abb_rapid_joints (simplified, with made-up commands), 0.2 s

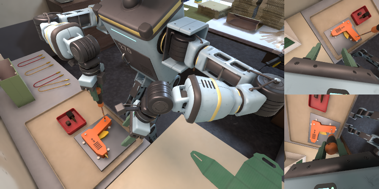R joints 121 -3 -85 91 -84 94 -27, 396 102 232, -1 1 -100, -86 -52 0, 32. L joints 117 85 -90 132 -91 61 4, 426 304 206, 36 -34 -87, -70 -72 -1, 68. Torso joints 423. Base. Camera 606 555 712, -50 -49 -71, -70 71 1
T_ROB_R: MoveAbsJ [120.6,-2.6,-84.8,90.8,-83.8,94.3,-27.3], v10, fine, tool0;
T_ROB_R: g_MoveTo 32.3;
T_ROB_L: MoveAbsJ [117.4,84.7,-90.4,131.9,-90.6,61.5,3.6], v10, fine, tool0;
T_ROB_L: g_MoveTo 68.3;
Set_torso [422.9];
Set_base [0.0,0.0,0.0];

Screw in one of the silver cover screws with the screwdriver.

T_ROB_R: MoveAbsJ [120.1,-2.6,-85.3,90.7,-84.3,93.9,-27.4], v30, fine, tool0;
T_ROB_R: g_MoveTo 0.8;
Set_base [-0.1,-0.1,0.0];
